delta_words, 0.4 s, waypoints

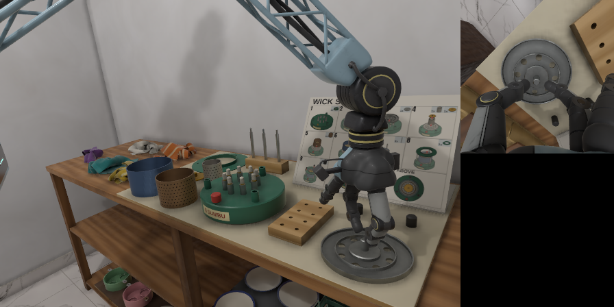R 231 348 536, -1 100 0, -11 0 99, 27, tips 0 -26 176, 30 125 157, 0 24 178, -30 125 157. Camera 419, -3 28 96, 99 12 0

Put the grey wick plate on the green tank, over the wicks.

R down 20 open 1t500500500i500500500m500500500r500500500
